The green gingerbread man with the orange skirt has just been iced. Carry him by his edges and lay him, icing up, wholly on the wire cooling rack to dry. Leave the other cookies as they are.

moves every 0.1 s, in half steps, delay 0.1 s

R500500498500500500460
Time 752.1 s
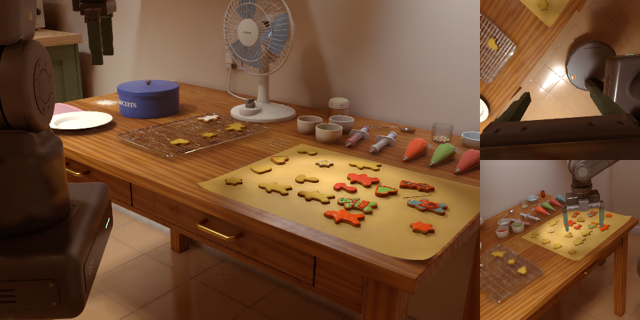C519 R437538501500600500506500400110e423426427

R513502496500502500460
R532508493500506500460
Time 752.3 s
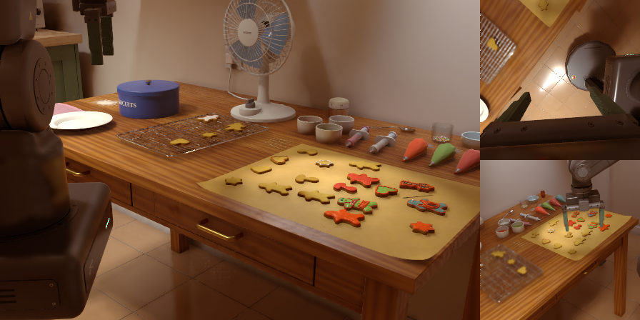C519 R438538501500600500505500400108e423426427

R552514491500510500460
R571520488500510500477
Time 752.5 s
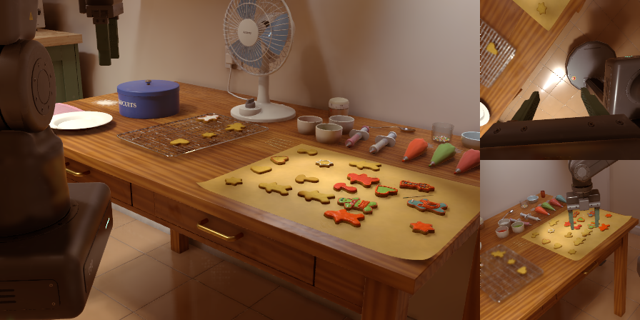C519 R444540500500600500501500400058e424426429

R586524487500510500500
R594526484500512500500
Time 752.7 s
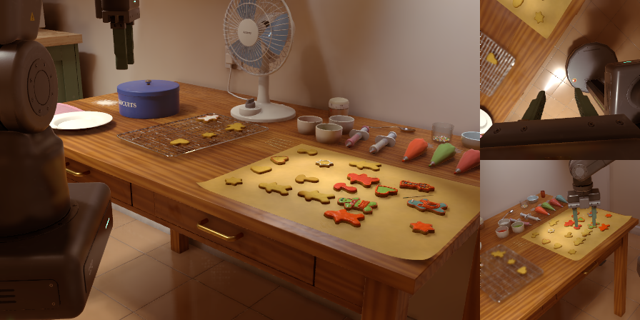C519 R450542499500600499499499400053e425426430

R598528483500514498500
R600530483500512498500
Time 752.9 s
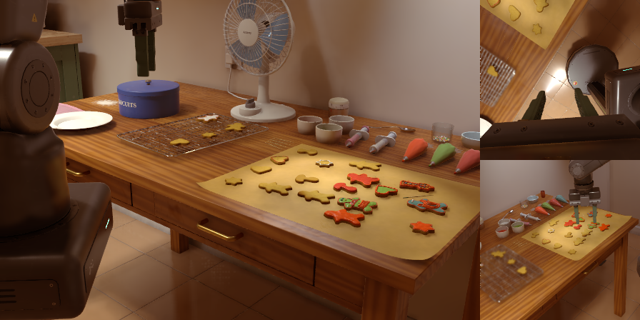C519 R461545498499600499494499400053e427427434

R600530483500512498500
R600530485500514498500
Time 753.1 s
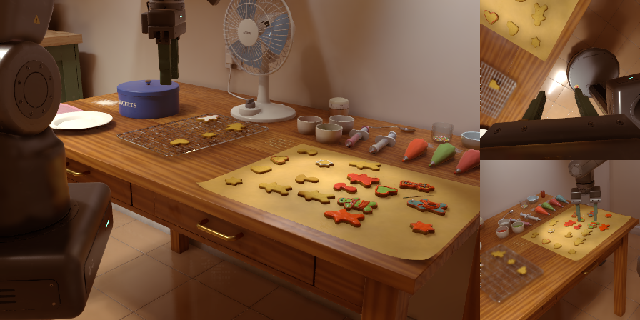C519 R472548496499600500489500401053e431428438

R598532485500514498500
R598534485500514498500
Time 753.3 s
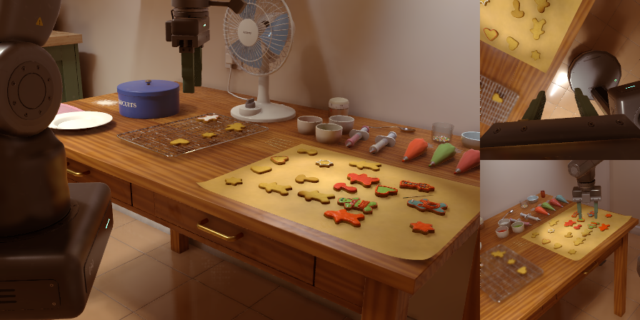C519 R482552494500600500484500401053e436429443

R598534483500514500500
R598534485500514498500
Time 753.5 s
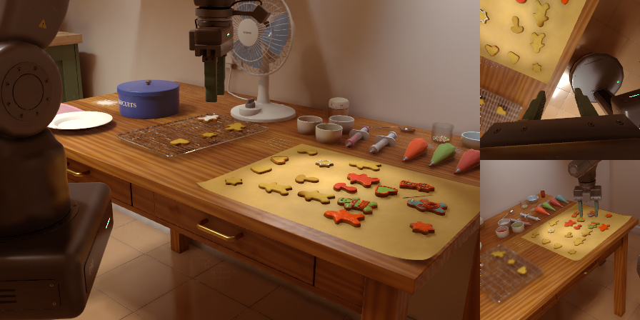C519 R493556493499600500478500402053e442432447

R596536485500514498500
R594538484500514498500
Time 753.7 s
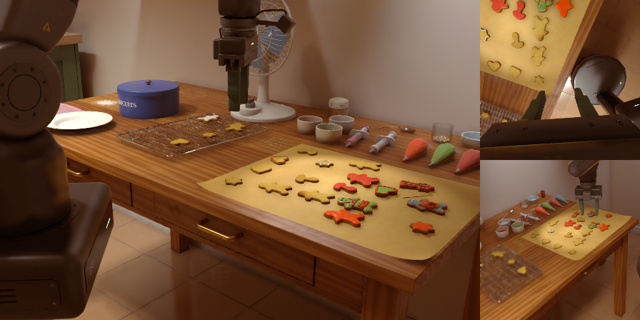C519 R506561491499600500472500404053e454436453

R594540484500514498500
R594542484500512498500
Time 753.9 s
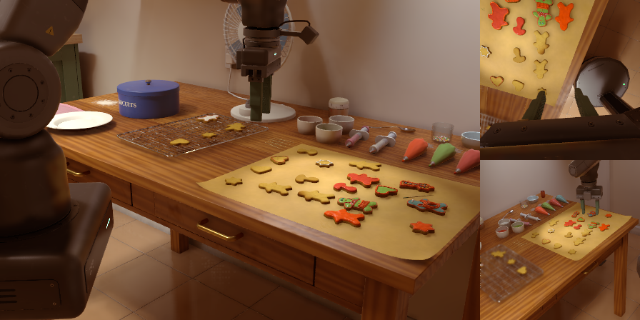C519 R514564490500600500468500405053e458438454

R592544486500512498500
R590544485500514500500
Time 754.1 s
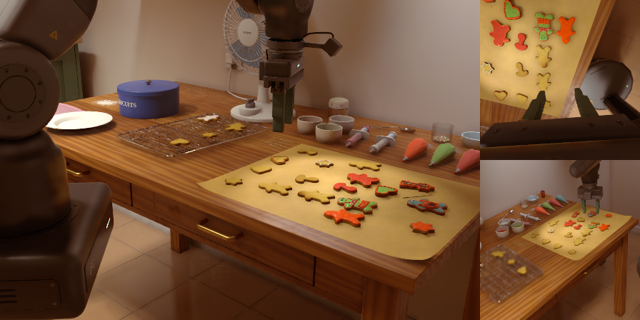C519 R525569488500600500464500407053e466443457

R590548485500514500500
R588552485500512498500
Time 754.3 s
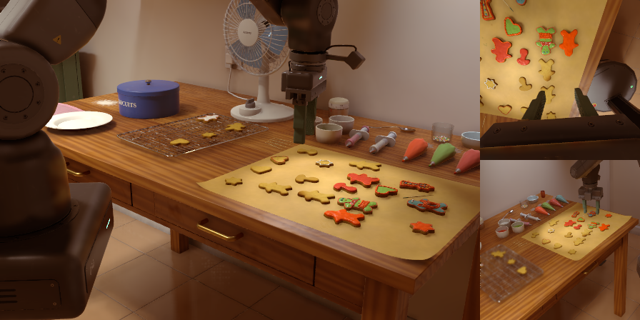C519 R535574487499600500459500409053e474448459

R584556486500510498500
R580558486500510498500
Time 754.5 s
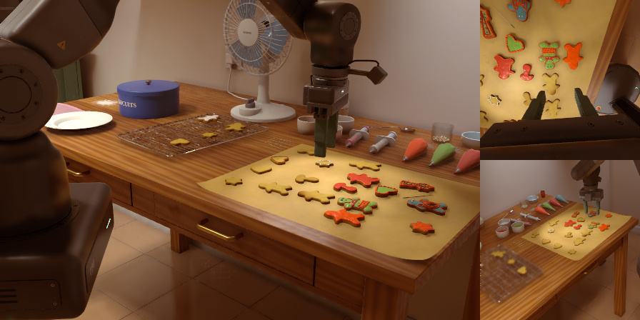C519 R545581485499600500455500411053e482454461

R569560488500510498500
R557556490500510498500
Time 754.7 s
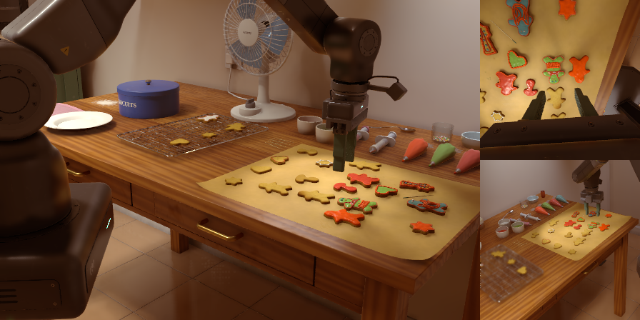C519 R554587484499600500451500413053e490461462

R542548493
R528540493
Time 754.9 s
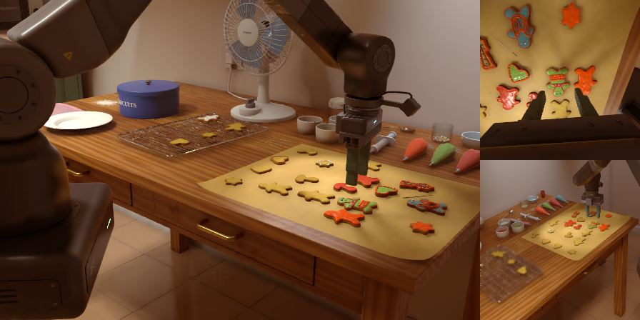C519 R559594483500600500448500414053e496468463

R515526495
hold
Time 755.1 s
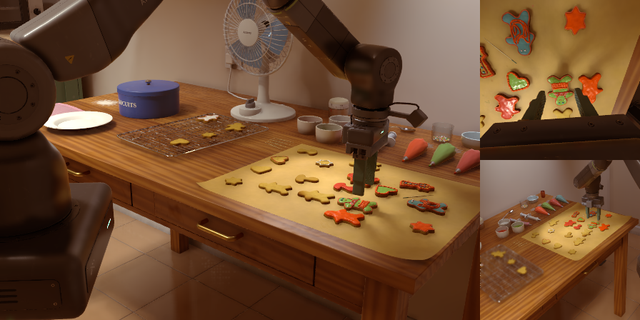C519 R562598483500600500448500414053e499472464

hold
R498498500500502500500
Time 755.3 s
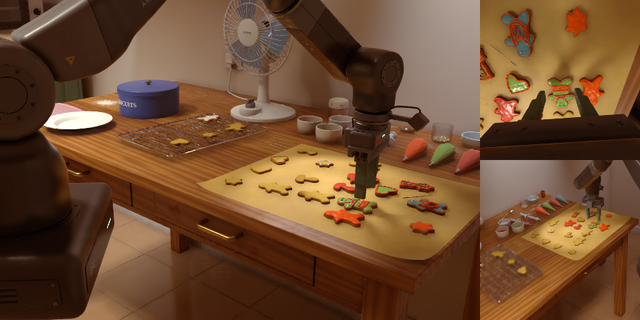C519 R562599483500600500448500414053e500473464

hold
R498500500
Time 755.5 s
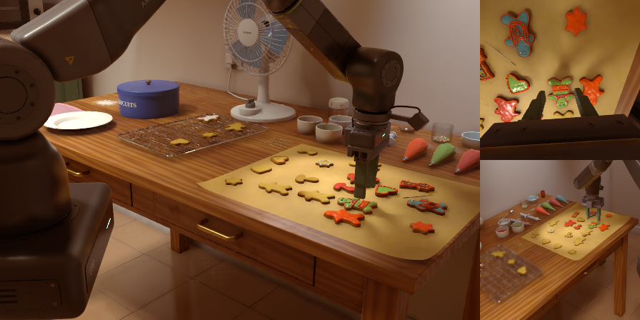C519 R562599483500600500448500415053e500474464

R496504499
R494512499
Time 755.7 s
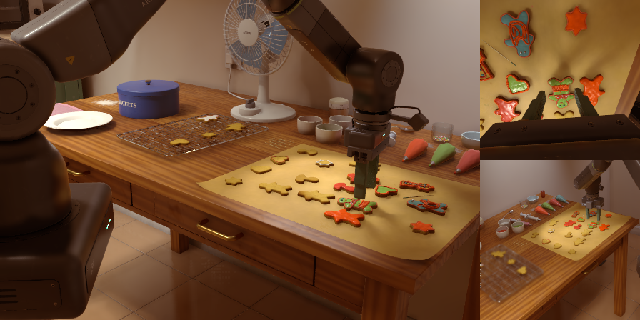C519 R562599483500600500448500415053e500474464

R494518501
R496520501
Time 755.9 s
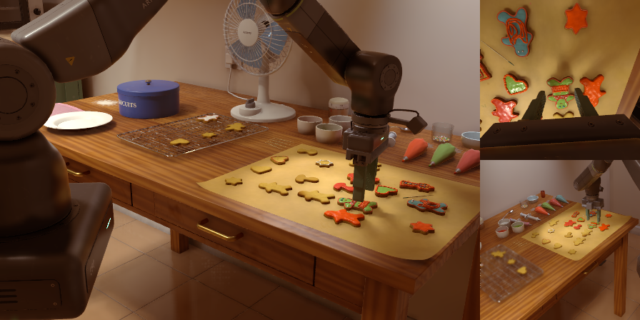C519 R562601483500600500448500415053e500474464

R498522500
R498520498
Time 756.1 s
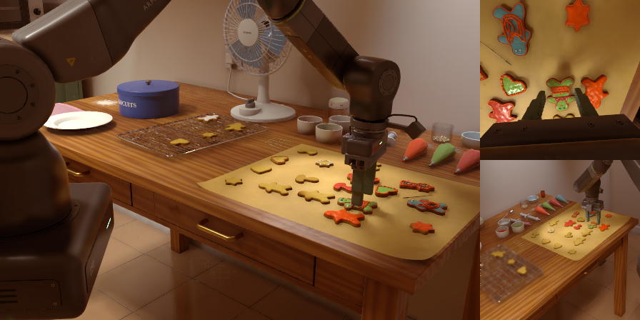C519 R562604483500600500448500415053e502477465

R498514498
R498508498
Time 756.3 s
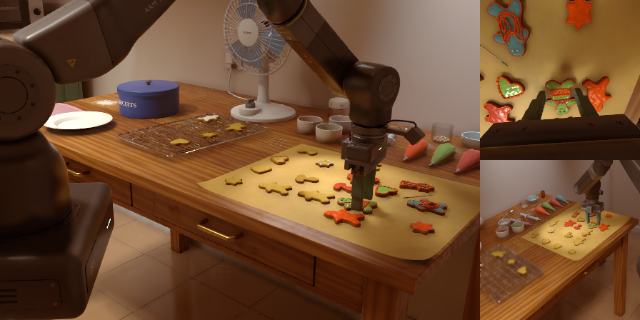C519 R562606483500600500448500415053e502477466

hold
hold
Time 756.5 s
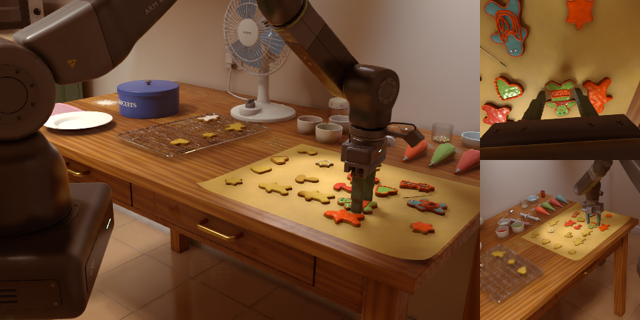C519 R562606483500600500448500415053e502478466

R498498500
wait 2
R496496497
hold
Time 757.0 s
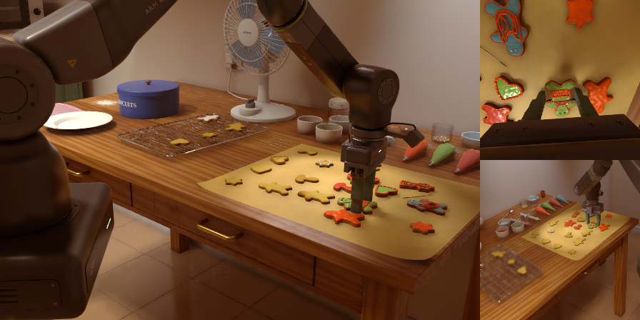C519 R561606483500600500448500415053e502478466

hold
R498498498500500500497
R498498498500500500496
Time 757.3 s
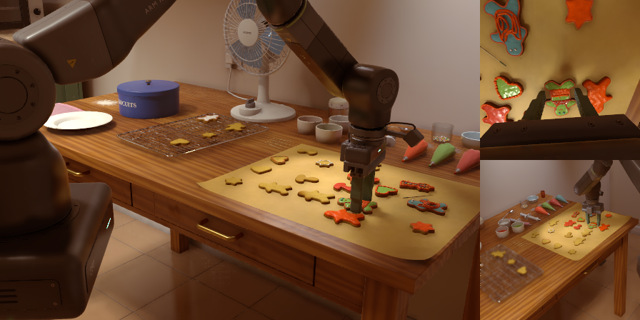C519 R561606483500600500448500415053e502478466

hold
hold
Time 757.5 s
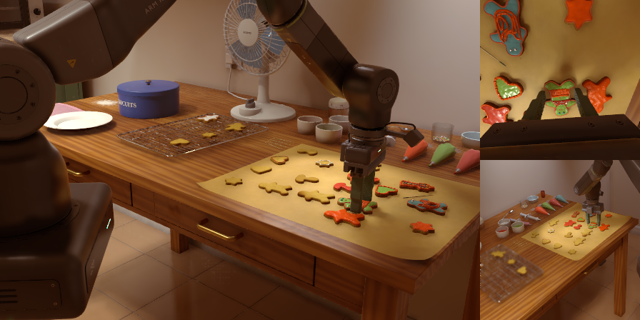C519 R561606483500600500448500415049e502478466

R498498500500500500497
hold
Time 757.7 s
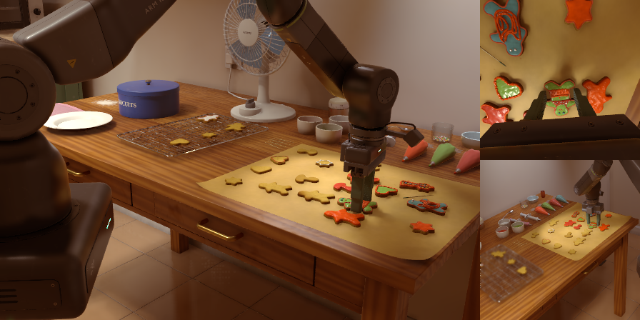C519 R561606483500600500448500415046e502478466

R498498500500500498497
hold
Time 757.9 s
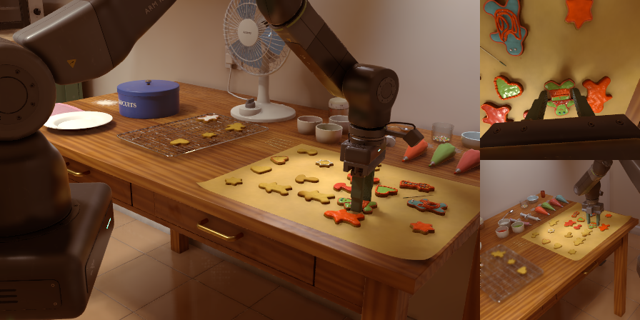C519 R561606483500600500448500415043e502478466

R498498498502500500497
hold
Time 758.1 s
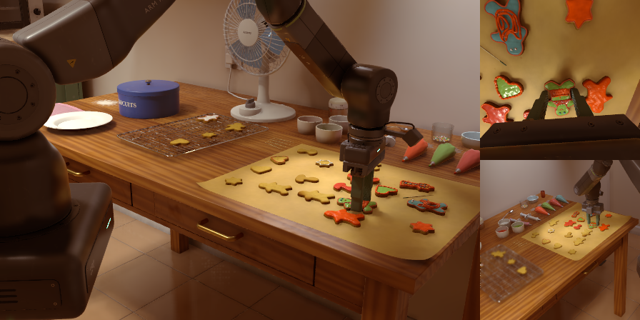C519 R561606483500600500448500415042e502478466

hold
hold
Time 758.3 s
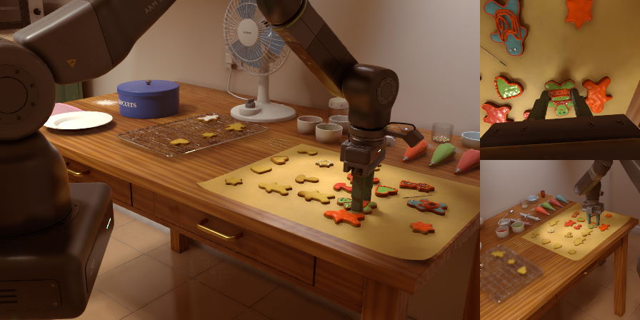C519 R561606483500600500448500415041e502478466

R500488498
R498476500
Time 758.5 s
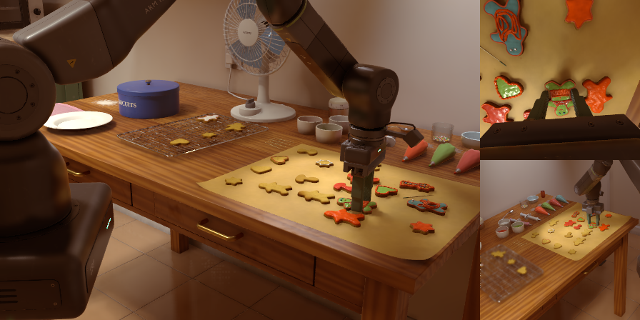C519 R561605483500600500448500415041e502477465

R493462505
R485454514
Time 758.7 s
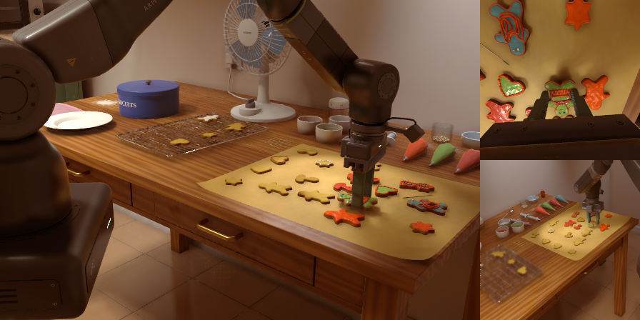C519 R561602484500600500448500415041e500475465

R468454529
R451458548
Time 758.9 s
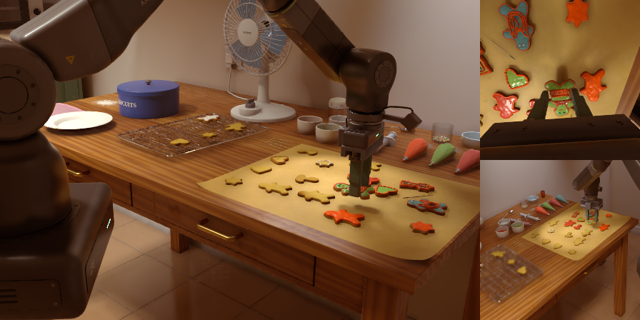C519 R558597487500600500448500415041e497471466

R440468565
R433480571
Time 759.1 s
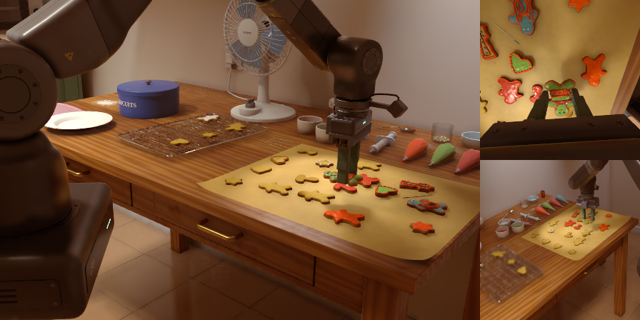C519 R553594492500600500448500415041e494469467

R428488573
R426494574
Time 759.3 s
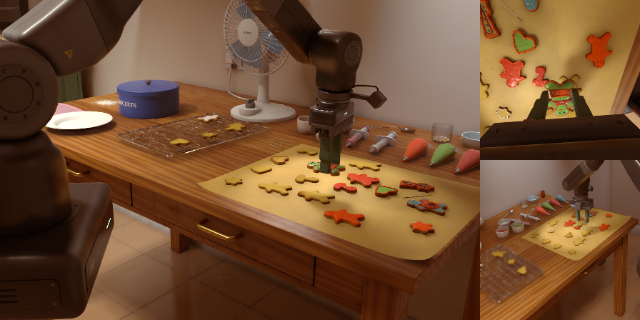C519 R546592500500600500448500415041e489467471

R428496575
R428498575
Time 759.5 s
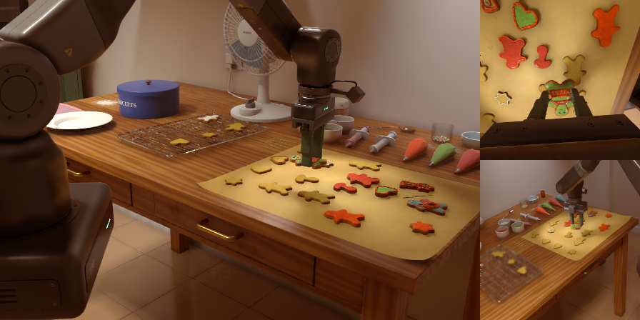C519 R538592508500600500448500415041e484465475

R428498575
R428498575
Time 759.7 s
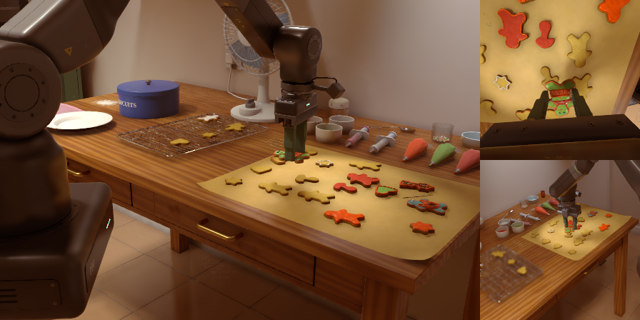C519 R528592519500600500448500415041e476465482

R428498575
R428498575
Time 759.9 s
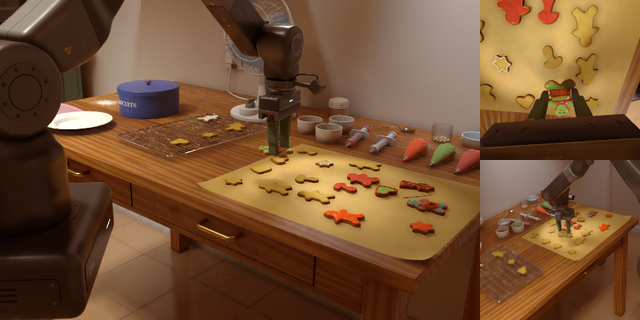C519 R522592525500600500448500415041e474465484

R428498575
R428496575
